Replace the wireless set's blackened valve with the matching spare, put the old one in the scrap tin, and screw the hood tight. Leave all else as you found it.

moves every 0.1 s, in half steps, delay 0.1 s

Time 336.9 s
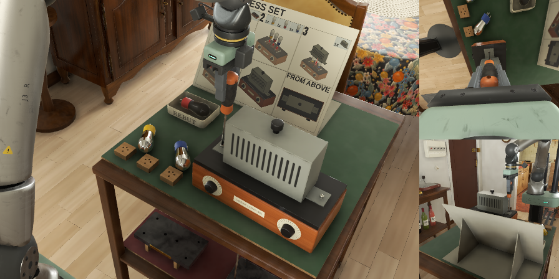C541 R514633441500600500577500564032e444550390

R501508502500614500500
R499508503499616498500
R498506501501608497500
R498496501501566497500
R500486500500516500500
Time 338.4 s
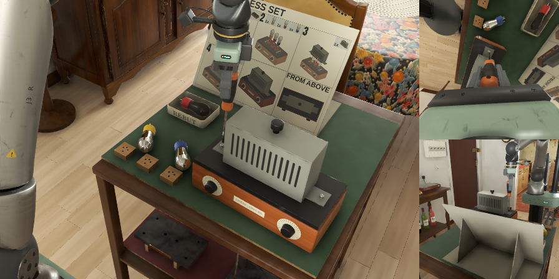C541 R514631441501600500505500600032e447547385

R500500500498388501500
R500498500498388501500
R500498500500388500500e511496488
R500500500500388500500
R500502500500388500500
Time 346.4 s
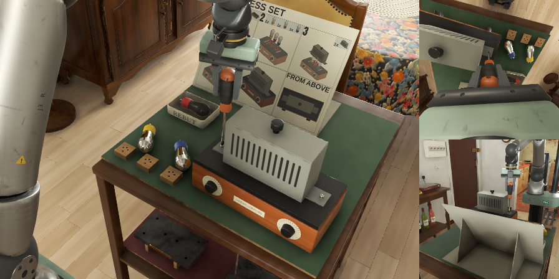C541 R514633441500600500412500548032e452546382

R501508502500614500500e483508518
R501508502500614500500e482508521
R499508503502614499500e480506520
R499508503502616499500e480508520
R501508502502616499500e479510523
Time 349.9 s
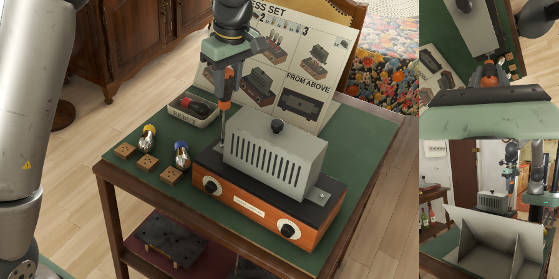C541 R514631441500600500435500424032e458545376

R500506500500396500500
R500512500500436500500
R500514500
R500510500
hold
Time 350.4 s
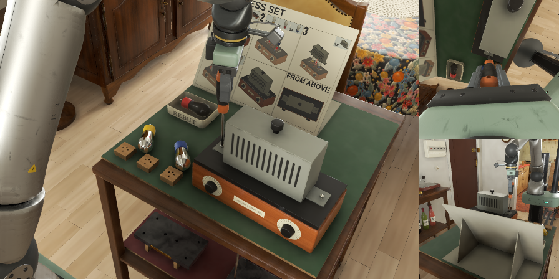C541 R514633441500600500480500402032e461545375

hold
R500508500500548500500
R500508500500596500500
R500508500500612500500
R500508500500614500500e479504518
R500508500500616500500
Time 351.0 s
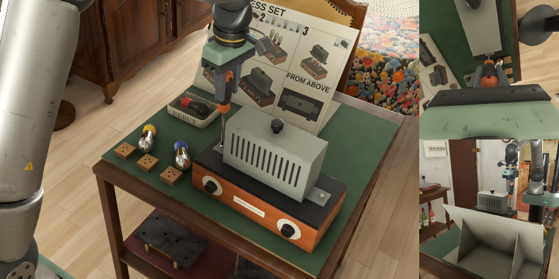C541 R514633441500600500423500436032e459545377

R498508501499616498500
R500508500500614500500
R500508500500614500500
R501508502500616500500
R499508503500616500500
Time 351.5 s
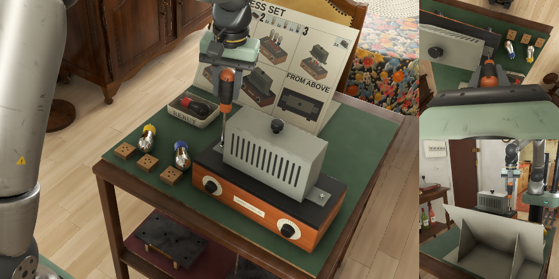C541 R514633441500600500407500538032e453546381

R498508501502614499500
R498508501502614499500e476506522
R501508502502614499500
R499508503500614500500
R501508502502616499500
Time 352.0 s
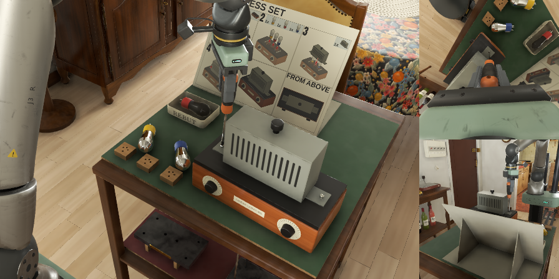C541 R514633441500600500501500600032e447548387

R501508502502616499500
R501508502502614499500
R499508503502614499500e473516529
R499508503502614499500
R499508503499614498500
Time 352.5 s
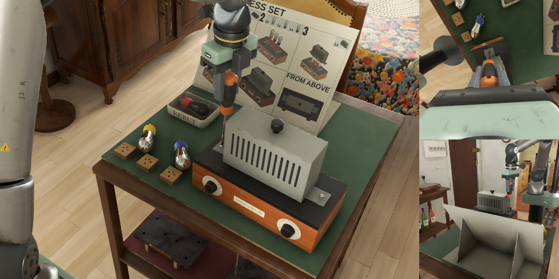C541 R514633441500600500589500546032e441552393

R501508502502616499500
R501506502502608499500
R499496503501566497500
R499486503499516498500
R500486500502458499500
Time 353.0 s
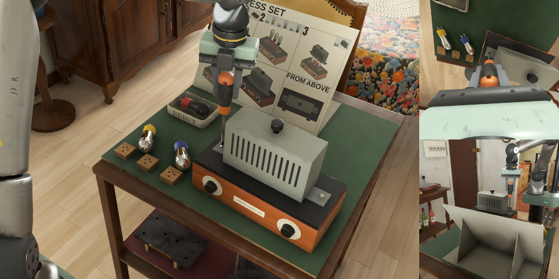C541 R514632442500600499597500478032e437555398

R502494499502410499500
R502498499500392500500
R500500500498388501500e520486480
R500500500500388500500
R498500501500388500500
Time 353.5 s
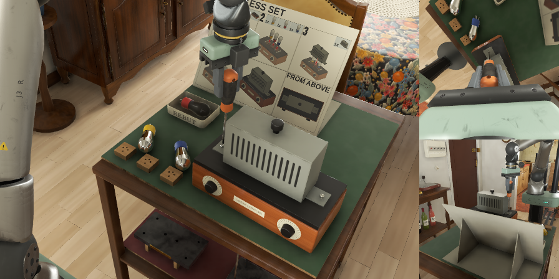C541 R514631441500600500579500561032e442550392

R500498500500388500500
R500498500500388500500
R499498498498388501500
R499500498498388501500
R501500502500388500500e515496486
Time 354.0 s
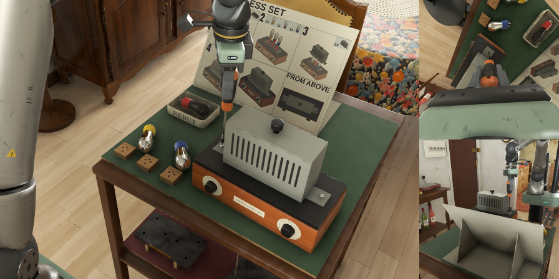C541 R514631441500600500473500596032e449547385

R502500499500390500500
R500500500500390500500
R500500500500388500500
R500498500500388500500
R500500500500388500500
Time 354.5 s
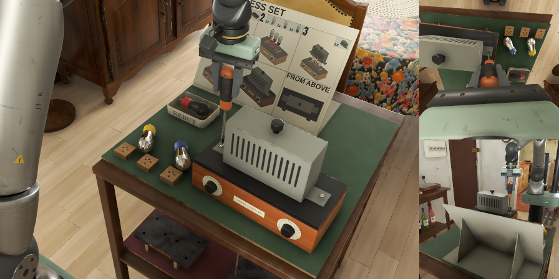C541 R514631441500600500405500532032e452546381

R500500500500388500500
R500500500500388500500
R500498500500388500500
R500500500500388500500e511498491
R500502500500388500500
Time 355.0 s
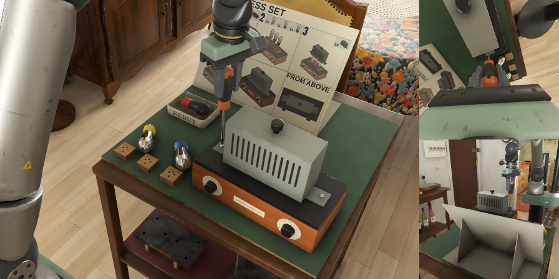C541 R514631441500600500435500424032e458545377

R500508500500396500500
R500512500502436499500
R500514500502478499500
R501510502
R501508502500500500500
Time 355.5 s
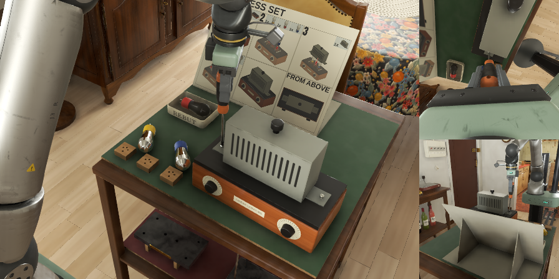C541 R514633441500600500480500402032e460545375

hold
hold
R500508500502550499500
R500508500502598499500
R500508500500612500500
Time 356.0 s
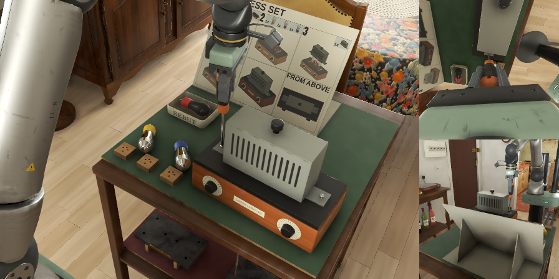C541 R514633441500600500447500415032e459545376

R501508502500614500500
R500508500500614500500
R500508500502614499500e480504520
R500508500502616499500e478506521
R499508503500616500500e481506519
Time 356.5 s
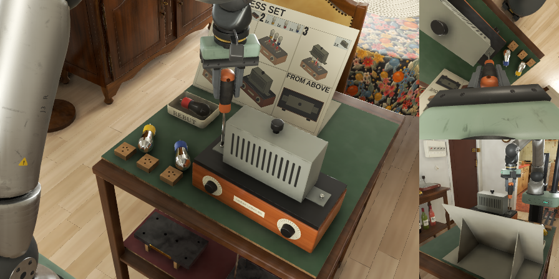C541 R514633441500600500400500507032e454546380

R499508503500614500500e483506518
R499508503502614499500e481506519
R500508500502616499500e481506519
R501508502502616499500e481508519
R501508502502614499500e480508520
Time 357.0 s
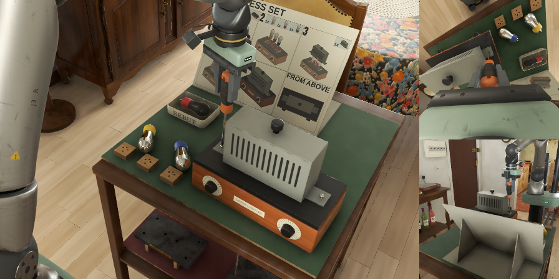C541 R514633441500600500450500586032e450547384

R499508503502614499500e478510521
R499508503502616499500
R501508502502616499500
R501508502502614499500
R501508502502614499500
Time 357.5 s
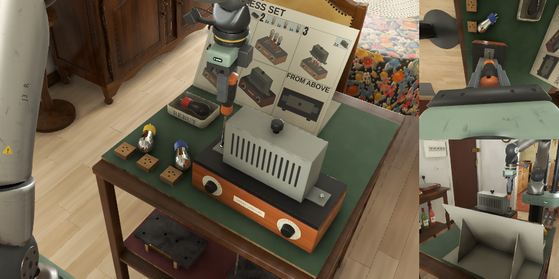C541 R514633441500600500561500579032e444550391

R499508503502616499500
R499508503502618499500e471520533
R501508502502618499500
R501506502499610498500
R501496502499570498500
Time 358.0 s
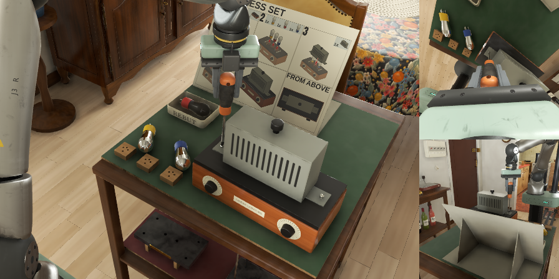C541 R514633441500600500599500487032e438555398

R500486500501520497500
R500484500502466499500
R502484499502422499500
R500496500500402500500
R498502501498398501500
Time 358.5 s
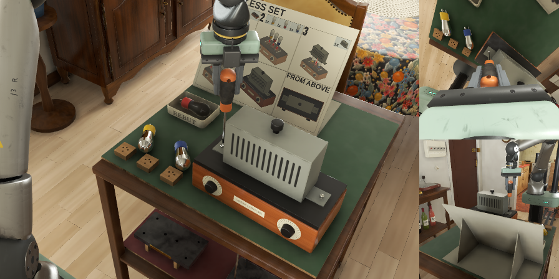C541 R514631441500600500596499527032e440552394

R500500500500396500500
R500498500500396500500e518488479
R499500498500396500500
R500500500500396500500
R502500499500398500500
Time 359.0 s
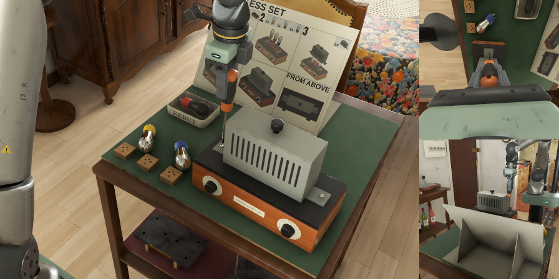C541 R514631441500600500529499596032e445548388

R500500500500398500500
R498500501498396501500
R500498500500396500500
R500498500500398500500
R502500499499398498500e511496491
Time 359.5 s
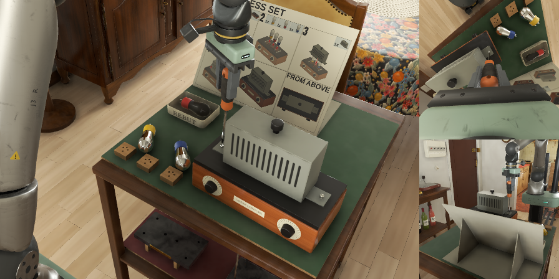C541 R514631441500600500435500576032e451546383

R500504500500396500500
R498508501500404500500
R502510499500442500500
R500514500500480500500
hold
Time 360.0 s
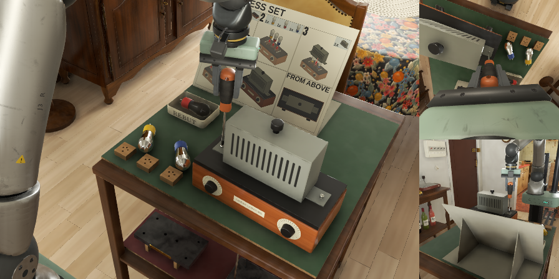C541 R514633441500600500402500520032e453546381

hold
R500508500502530499500
R500506500502556499500
R500506500500568500500
R500506500500568500500
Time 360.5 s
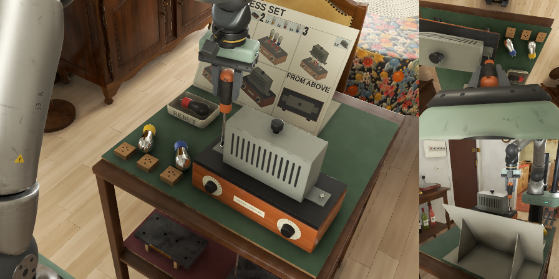C541 R514633441500600500412500548032e452546382

R500506500502544499500
R500506500500520500500
hold
hold
R500494500500500500500
